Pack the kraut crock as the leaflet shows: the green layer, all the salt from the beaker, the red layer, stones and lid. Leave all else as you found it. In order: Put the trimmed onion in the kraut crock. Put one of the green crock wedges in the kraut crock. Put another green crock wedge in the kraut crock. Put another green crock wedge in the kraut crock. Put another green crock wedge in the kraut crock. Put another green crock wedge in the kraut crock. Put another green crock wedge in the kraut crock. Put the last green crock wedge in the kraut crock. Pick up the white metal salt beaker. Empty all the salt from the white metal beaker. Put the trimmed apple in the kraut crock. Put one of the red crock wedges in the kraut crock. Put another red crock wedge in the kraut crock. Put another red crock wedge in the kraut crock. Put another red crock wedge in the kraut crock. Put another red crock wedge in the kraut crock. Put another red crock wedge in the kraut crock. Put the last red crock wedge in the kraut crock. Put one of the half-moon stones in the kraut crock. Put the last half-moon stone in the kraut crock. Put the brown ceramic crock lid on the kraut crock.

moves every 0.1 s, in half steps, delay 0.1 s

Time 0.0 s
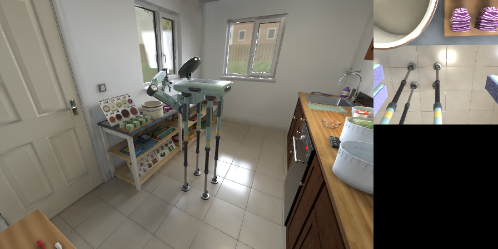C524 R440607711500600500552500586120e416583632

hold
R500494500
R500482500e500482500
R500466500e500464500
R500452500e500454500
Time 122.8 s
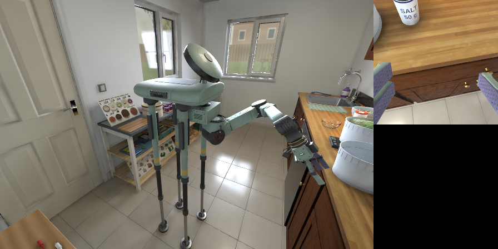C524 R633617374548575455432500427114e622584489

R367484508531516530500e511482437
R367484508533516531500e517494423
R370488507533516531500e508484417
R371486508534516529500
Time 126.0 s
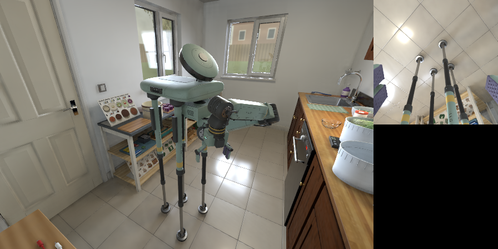C524 R523607392497599515402500479120e597572430

B474539424
B474540424
B473540422
B474539423
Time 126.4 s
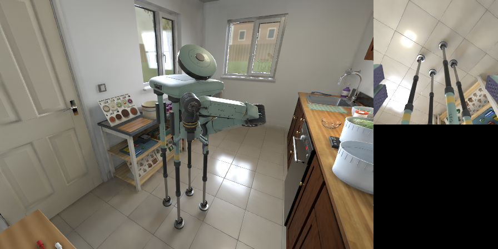C524 R499607408501599515400501502120e580572428

B475537428
B476535432
B478531438
B481527446
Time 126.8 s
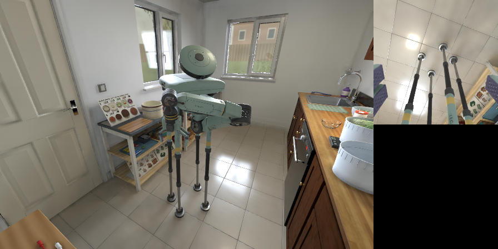C524 R481607428504599514403501522120e564572430

B484523454
B487519463
B490514472
B494508483
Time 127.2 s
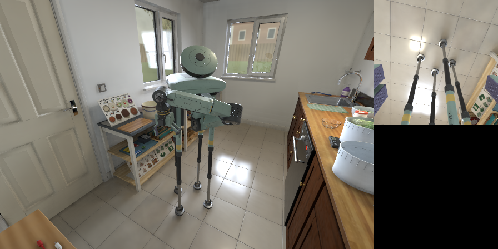C524 R473607440505599514406501534120e556572432

B497503493
B496501494
B492500486
B485501475
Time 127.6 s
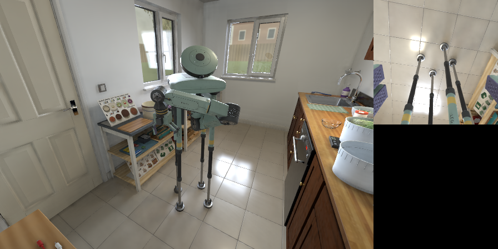C524 R470607443506599514407500536120e553572433

B477503464
B472504455
B467505446
B462505439
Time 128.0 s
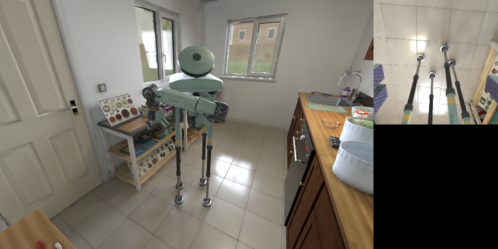C524 R454607461507599513412500548120e536572441

B459506434
B456506429
B454507425
R500500500 B452507422
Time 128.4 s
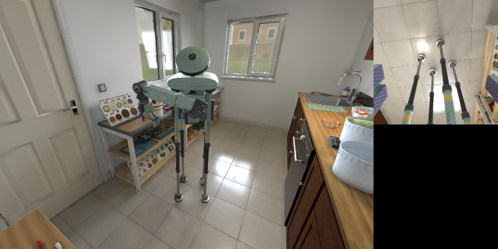C524 R435607495510599511424500565120e510572458

B452508422
B453508422
B455507427
B457506430
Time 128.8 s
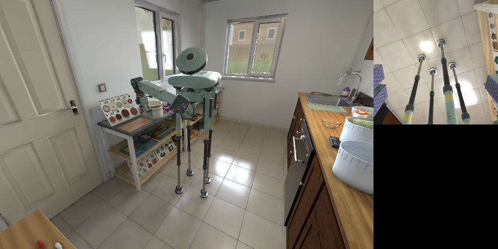C524 R422607536512599508441501581120e486572482

B460506435
B465505442
R501500498502500501500 B469504448
R500500500 B475503458
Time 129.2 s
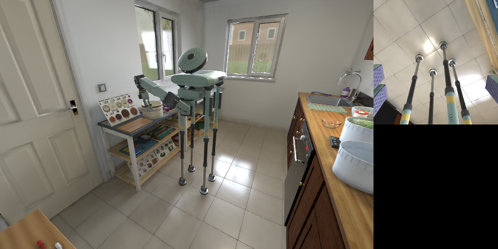C524 R419607569514599506457500590120e472572505

B480502468
B486501478
B493501488
B497499494
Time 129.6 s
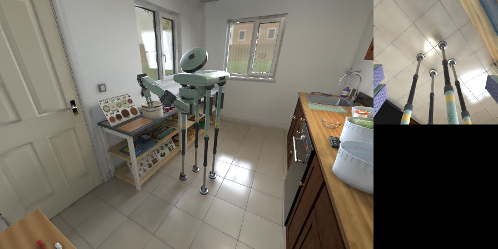C524 R419607582514599505464500593120e468572514

B496496491
B491491480
B485486468
B480482459
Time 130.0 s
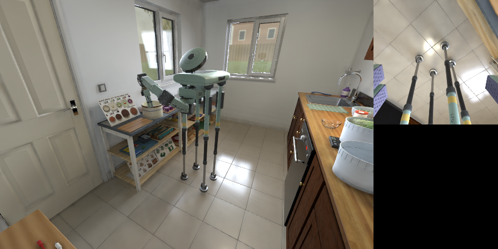C524 R416607593514599505469500595120e461572523

B476479450
B472476442
B469473435
B466470429
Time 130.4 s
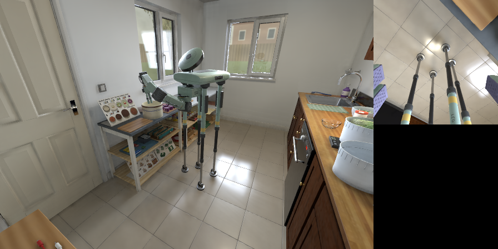C524 R411607629515599502485500599120e444572552

B464469425
B463469425
B462468422
B463469424
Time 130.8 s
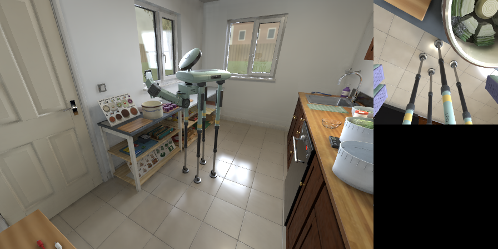C524 R414607679515599499508500600120e429572596

B463469424
B466471429
B468472432
B471474439
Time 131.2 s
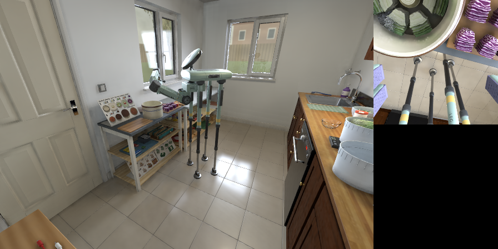C524 R427607724514599495529500596120e424572640

B475478447
B479482456
B485486466
B489489476
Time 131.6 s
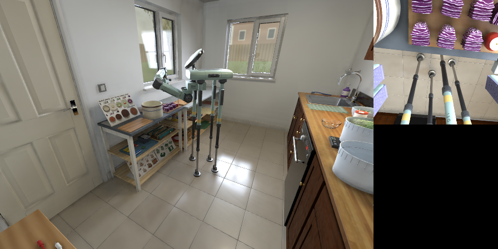C524 R441607751513599493542500591120e426572668

B494494487
hold
hold
hold
